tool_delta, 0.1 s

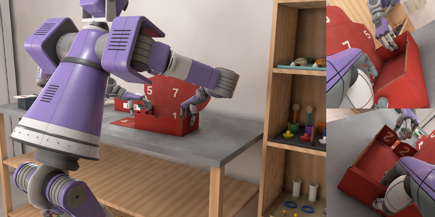R 119 387 1465, 2 100 2, -84 1 54, 4, tips 15 34 124, 22 53 123, 5 53 121, -11 43 54. L -93 374 1578, 42 90 -7, -89 43 15, 29, tips 16 -17 107, 16 -78 107, 6 -44 74, -10 -40 66. Base. Camera 433, 0 21 98, 100 -1 0

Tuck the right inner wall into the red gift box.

R501501516499503500496t504536482i499491496m500493497r500500503 L516465519494501500501t500500500m501501500r500500500 B500500500
